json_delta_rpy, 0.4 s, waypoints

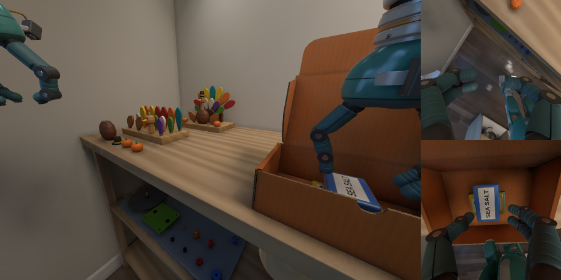R 368 -206 983, 8 -6 -100, -58 -81 0, 59, tips 0 -39 145, 12 38 147, -12 38 147. L 454 319 1067, 18 0 -98, 0 -100 0, 42, tips 0 30 129, 12 -29 130, -12 -29 130. Base. Head 0 17. Camera 202 0 1079, 96 0 -30, 0 -100 0

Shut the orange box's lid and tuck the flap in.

{"right": {"position": {"x": -55.1, "y": -43.8, "z": 47.9}, "rotation": {"roll": -1.6, "pitch": 9.3, "yaw": 0.3}, "grip": 0.37, "thumb": {"thumb_x": 0.0, "thumb_y": 7.2, "thumb_z": 0.0}, "index": {"index_x": 0.0, "index_y": -7.2, "index_z": 0.0}, "middle": {"middle_x": 0.0, "middle_y": -7.2, "middle_z": 0.0}}, "left": {"position": {"x": 0.0, "y": 0.0, "z": 0.3}, "rotation": {"roll": 0.0, "pitch": -0.4, "yaw": 0.0}, "thumb": {"thumb_x": 0.0, "thumb_y": -0.3, "thumb_z": 0.2}, "index": {"index_x": 0.0, "index_y": -0.5, "index_z": -0.1}, "middle": {"middle_x": 0.0, "middle_y": -0.8, "middle_z": -0.1}}, "base": {"forward": 0.2, "left": -0.3, "turn_left": 0.0}, "head": {"pan": 0.2, "tilt": 0.1}}
